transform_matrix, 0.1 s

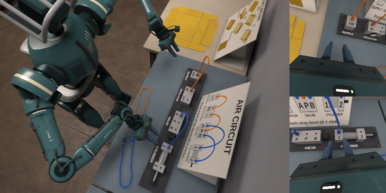R 523 -149 956, 73 -4 -68, 10 -98 18, 32. L 436 347 971, 61 -1 -79, -1 -100 0, 32. Base. Camera 604 -342 1836, -22 38 -90, 91 41 -5
right matrix: 0.675 0.105 0.731 0.523 0.200 -0.979 -0.044 -0.149 0.711 0.176 -0.681 0.956; gripper: 0.032
left matrix: 0.793 -0.012 0.609 0.436 -0.011 -1.000 -0.006 0.347 0.609 -0.002 -0.793 0.971; gripper: 0.032
base: 0.000 0.000 0.000

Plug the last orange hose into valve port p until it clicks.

right matrix: 0.711 0.222 0.667 0.506 0.387 -0.916 -0.108 -0.138 0.587 0.335 -0.737 0.964
left matrix: 0.793 -0.012 0.609 0.437 -0.011 -1.000 -0.006 0.347 0.609 -0.002 -0.793 0.971
